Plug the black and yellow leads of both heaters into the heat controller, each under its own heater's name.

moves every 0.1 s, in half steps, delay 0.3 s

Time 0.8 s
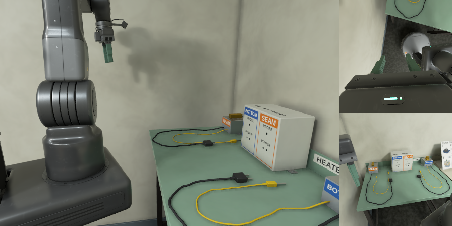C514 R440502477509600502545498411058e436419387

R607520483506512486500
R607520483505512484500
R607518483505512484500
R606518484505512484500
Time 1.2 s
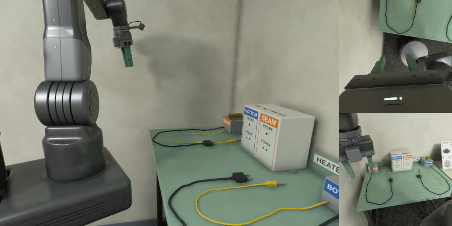C514 R463506473518598505537498407058e438419385

R606520484504512485500
R607520483504512485500
R608520485506512486500
R606518484506512486500
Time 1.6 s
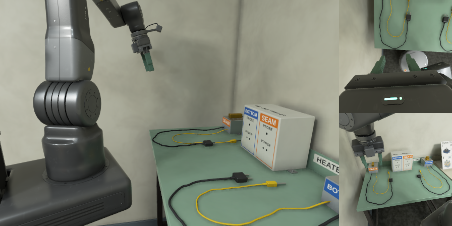C514 R486511469529595505528497404058e441419387

R605520482504510485500
R606520484505510487500
R606518484505510487500
R606518484503510488500
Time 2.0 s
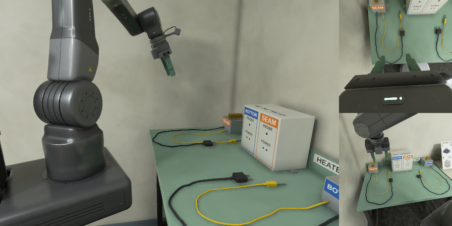C514 R510515466539592506519498402058e445420392

R599518485504508489500
R590518485503506492500
R572512487504504494500
R550508493502502495500
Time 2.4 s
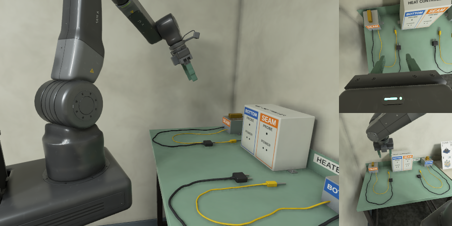C514 R532520462547588505512499401058e453422399

R527504496
hold
hold
hold
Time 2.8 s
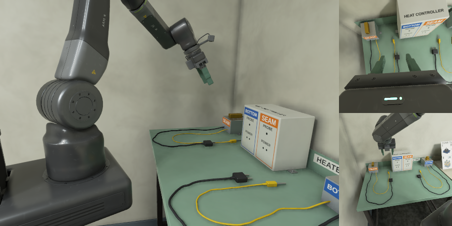C514 R544522460549587505510500401058e459424402

hold
R499498498
R498498496
hold
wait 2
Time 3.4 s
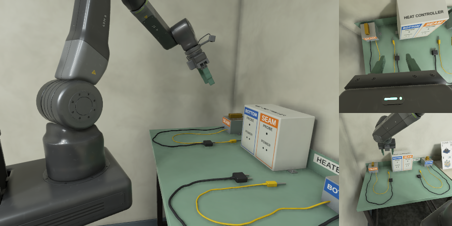C514 R544522460550587505510500401058e459424402

R497500499
R497508499e500510500
R499520498e500522500
R499530498e500532500
R499538498e500538500
R499546498e501542502
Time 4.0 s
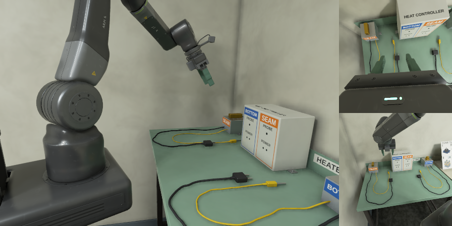C514 R544524460550587505510500401058e459426402

R499550498e504544503
R499544498e501542502
R499540498e500540500
R499538498e500540500
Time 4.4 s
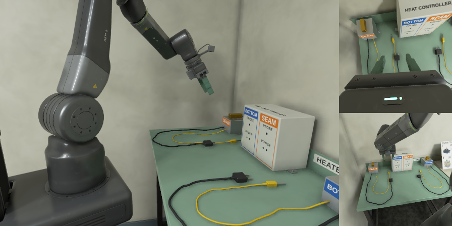C514 R544534460550587505510500401058e459435403

R499540498e500540500
R499538498e500540500
R499538498e500540500
R499536498e499540498
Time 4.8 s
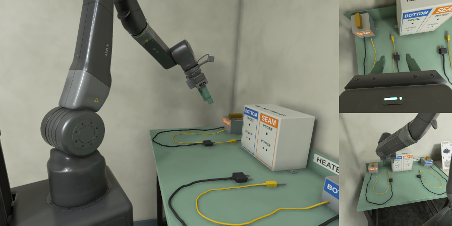C514 R544543460550587505510500401058e459444403

R499540498e500540500
R499538498e500540500
R499538498e500540500
R499536498e499540498
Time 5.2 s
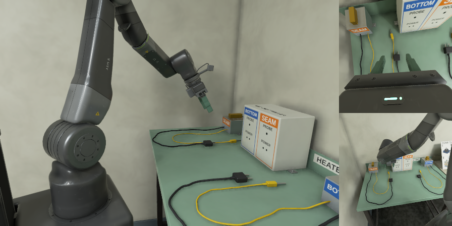C514 R544552460550587505510500401058e459453403

R499540498e500542500
R499540498e500542500
R499540498e500542500
R499538498e500542500
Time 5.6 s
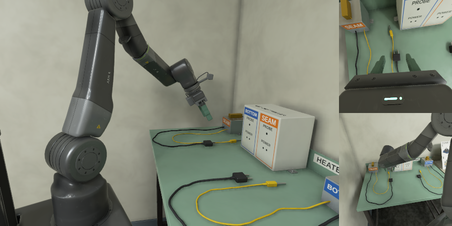C514 R544561460550587505510500401058e459462403

R499540498e500542500
R499540498e500542500
R499536498e499540498
R500528500e496538495
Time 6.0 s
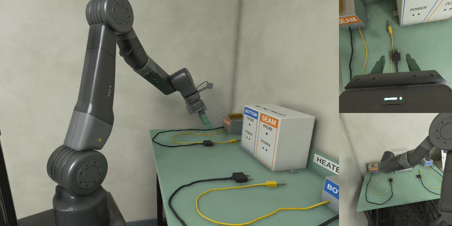C514 R544570460550587505510500401058e459471402

R498518501e496528497
R497508499e499514498
hold
hold
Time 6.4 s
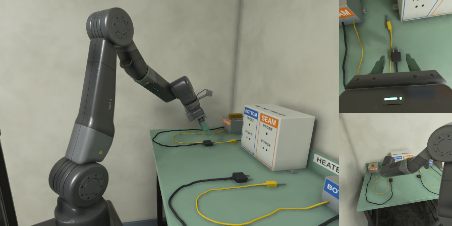C514 R544577460550587505510500401058e459479402

R504516498
R505532497
R505542497
R505544497
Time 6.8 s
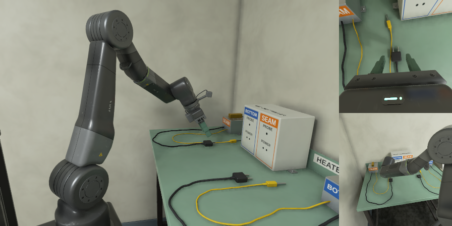C514 R544578460550587505510500401058e459480402

R505536497
R503524496
R501510497
hold
